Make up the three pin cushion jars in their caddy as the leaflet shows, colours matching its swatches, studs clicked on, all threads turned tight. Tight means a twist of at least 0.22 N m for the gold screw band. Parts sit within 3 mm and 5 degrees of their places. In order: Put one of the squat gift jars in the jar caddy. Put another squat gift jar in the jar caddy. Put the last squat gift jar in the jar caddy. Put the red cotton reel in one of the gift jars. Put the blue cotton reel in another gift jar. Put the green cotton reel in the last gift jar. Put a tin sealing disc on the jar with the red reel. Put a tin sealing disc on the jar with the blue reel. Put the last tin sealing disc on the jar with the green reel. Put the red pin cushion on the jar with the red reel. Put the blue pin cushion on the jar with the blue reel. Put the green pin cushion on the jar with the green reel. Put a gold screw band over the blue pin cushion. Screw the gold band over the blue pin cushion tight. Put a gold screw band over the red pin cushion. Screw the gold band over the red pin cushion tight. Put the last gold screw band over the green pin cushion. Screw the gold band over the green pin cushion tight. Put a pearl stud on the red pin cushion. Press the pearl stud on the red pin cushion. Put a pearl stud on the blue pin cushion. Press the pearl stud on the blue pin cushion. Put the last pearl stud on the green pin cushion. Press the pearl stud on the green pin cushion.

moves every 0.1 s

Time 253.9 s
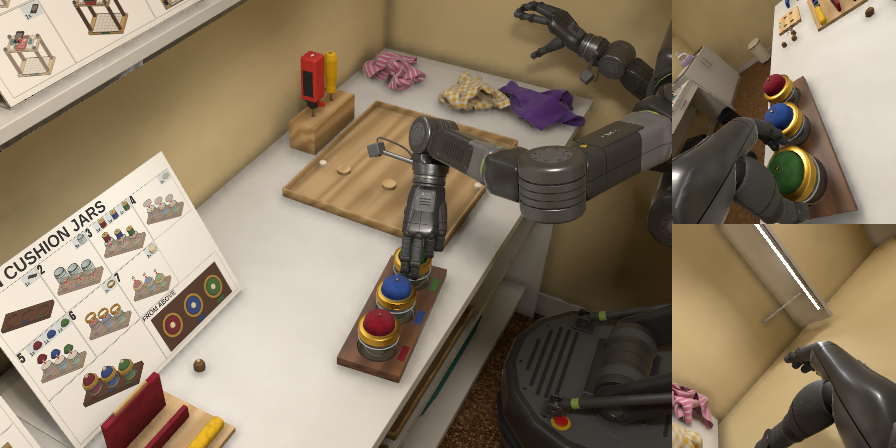C539 R618712698430541559457410511096t515488623i521606624m504606625r487607622l472604602e724748636 L535738522499600501518500598077t515499624i523408625m506407625r490460566l479461560e579669483

L500499501500452499500t500494500i500505500m500505500e483498524
L500500501500457499500m500505500e487494520
L500499501499474500500t500495500i500505500m500505500
L500499501499490500500t500498500i500501500m500501500
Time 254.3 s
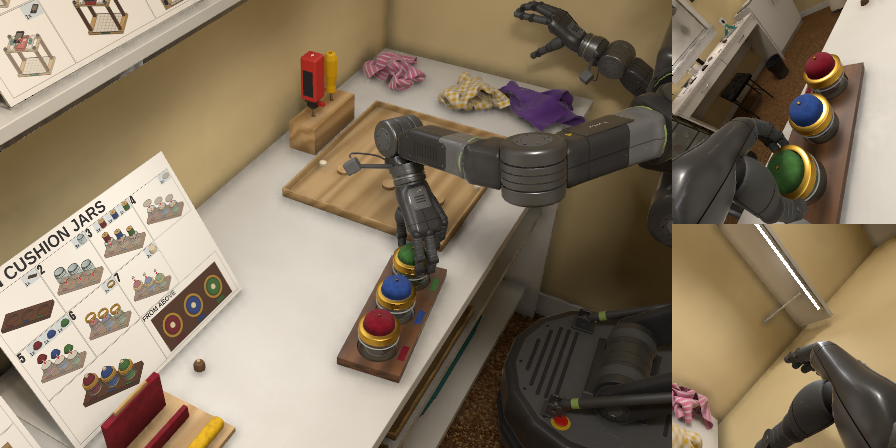C539 R618711698430541559457410511096t515488623i521606624m504606625r487607622l472604602e724748636 L535738522500600500462500592067t515495624i523412625m506413625r490460566l479461560e574667491

Lt501490500i500504500m500504500r500500499l500500499
Lt501482499i500507500m500507499r500500497l501500497
Lt502478499i500509500m500510499
L501500500i499509500r500500497l501499497
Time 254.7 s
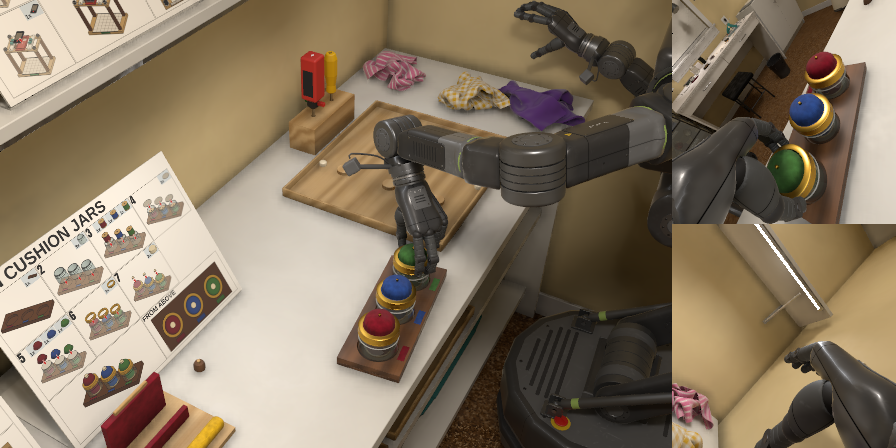C539 R618712698430541559457410511096t515488623i521606624m504606625r487607622l472604602e724748636 L535738522500600500460500592065t515493624i524413625m506413625r490460563l479461557e574668491

L501502499500505500500t501478498i499512499m500512498r500500497l501500497
L501502499500521500500i499511500r500500497l500500498
L500502499500538500500m500511499r500500497l500500498
L500503500500547500500
